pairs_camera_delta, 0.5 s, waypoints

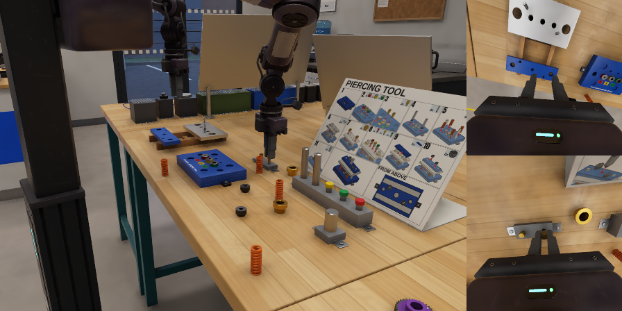R 112 -5 1105, 1 94 33, 44 29 -85, 11. L -200 -220 1283, 1 95 33, 59 26 -77, 32. Base. Camera 403, -1 -94 -33

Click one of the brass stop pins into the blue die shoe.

R: position x=-85 y=-39 z=-13 rotation rx=-0.1 ry=+0.0 rz=+0.1 grip=-11 | L: position x=+0 y=+0 z=-1 | base forward=+0 left=+0 turn_left=+0.0
